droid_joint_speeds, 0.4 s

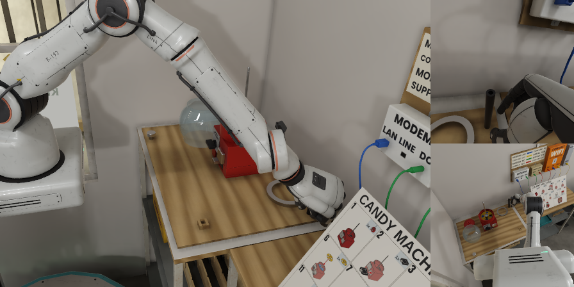R joints 27 45 92 76 21 -68, 762 -225 60, 21 37 -91, 87 -50 0, 18, tips 21 39 177, 26 94 178, 6 62 106, -14 57 94, -30 56 85. Torso joints 589. Base. Camera 248 -882 701, 28 81 -51, 95 -30 5

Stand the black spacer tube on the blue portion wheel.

[-0.01, 0.00, -0.01, -0.01, -0.01, 0.02, 0.87, 0.000, 0.000, 0.000, 0.000, 0.000, 0.000, 0.000, 0.000, 0.000, 0.000, 0.000, 0.000, 0.000, 0.000, 0.000, 0.000, 0.000, 0.000, 0.000]
